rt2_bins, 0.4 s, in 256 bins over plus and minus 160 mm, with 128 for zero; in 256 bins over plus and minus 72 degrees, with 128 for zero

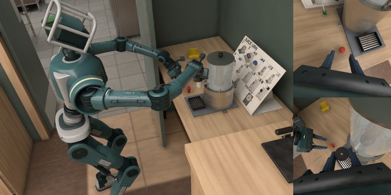R 644 -138 201, 40 52 -75, 79 -62 -1, 39. L 625 16 81, 44 -35 -83, -63 -78 0, 45. Base. Camera 23 -1208 1080, 21 75 -63, 93 -36 -12

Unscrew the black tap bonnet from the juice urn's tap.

0 128 126 147 128 128 128 255 128 107 152 128 128 128 181 128 128 128
